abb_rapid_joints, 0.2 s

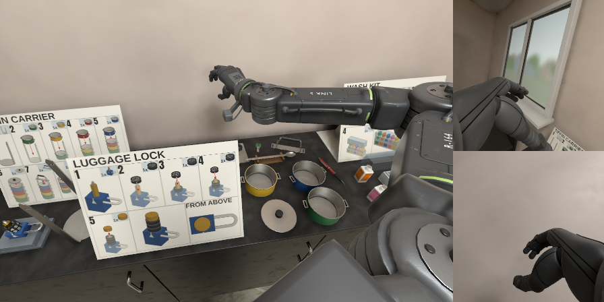R joints 92 76 -101 119 -5 -43 96, 600 -312 330, 74 0 -67, 67 0 74, 38, tips 13 14 105, 20 65 105, 5 64 105, -9 34 55, -18 33 50. L joints 74 114 -13 131 90 -65 98, 338 357 639, 80 -39 -46, -57 -75 -34, 81, tips 13 10 103, 18 -89 104, 3 -89 105, -11 -90 102, -24 -88 86. Torso joints 789. Base. Head -32 46. Camera 119 -44 635, 59 -37 -72, -53 -85 0
T_ROB_R: MoveAbsJ [92.0,75.6,-101.0,118.7,-5.1,-43.2,96.5], vmax, fine, tool0;
T_ROB_R: g_MoveTo 38.2;
T_ROB_R: Set_thumb [12.8,13.8,104.5];
T_ROB_R: Set_index [20.4,64.9,105.4];
T_ROB_R: Set_middle [5.1,64.4,105.2];
T_ROB_R: Set_ring [-8.7,33.8,55.5];
T_ROB_R: Set_little [-18.2,33.0,50.1];
T_ROB_L: MoveAbsJ [73.9,114.4,-12.8,130.6,90.2,-64.6,98.1], vmax, fine, tool0;
T_ROB_L: g_MoveTo 80.6;
T_ROB_L: Set_thumb [12.6,10.3,103.3];
T_ROB_L: Set_index [17.8,-89.0,104.3];
T_ROB_L: Set_middle [3.3,-89.5,105.3];
T_ROB_L: Set_ring [-10.6,-90.1,102.1];
T_ROB_L: Set_little [-23.6,-87.9,85.7];
Set_torso [789.4];
Set_base [0.0,0.0,0.0];
Set_head [-31.9,46.1];

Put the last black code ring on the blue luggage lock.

T_ROB_R: MoveAbsJ [92.0,75.4,-101.0,118.7,-5.0,-43.3,96.4], vmax, fine, tool0;
T_ROB_R: g_MoveTo 37.9;
T_ROB_R: Set_thumb [12.9,13.6,104.5];
T_ROB_R: Set_middle [5.0,64.2,105.2];
T_ROB_R: Set_ring [-8.7,33.7,55.4];
T_ROB_R: Set_little [-17.5,33.1,49.4];
T_ROB_L: MoveAbsJ [74.1,114.4,-13.2,130.5,90.2,-64.5,98.0], vmax, fine, tool0;
Set_base [-3.3,-30.7,0.9];
